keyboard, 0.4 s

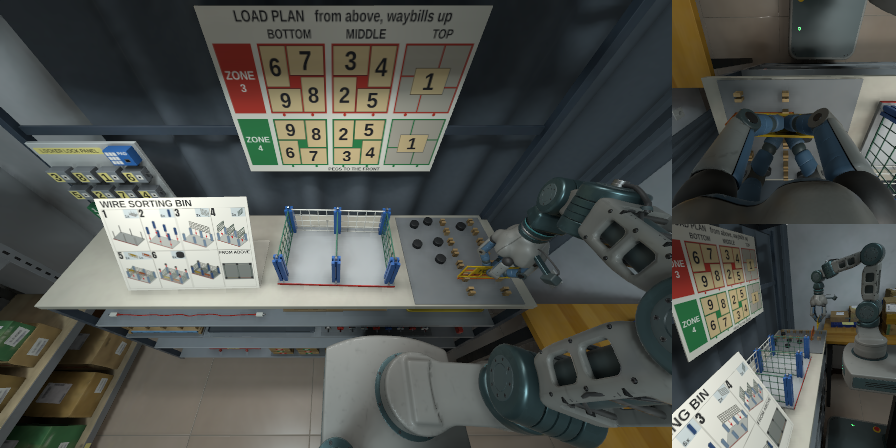R 428 542 302, 1 100 1, -70 0 71, 4, tips 0 -11 157, 11 0 156, 0 12 156, -12 0 156. Base. Camera 1552, 0 76 65, 100 0 0

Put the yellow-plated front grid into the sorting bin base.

> a92 r25 w8 x4
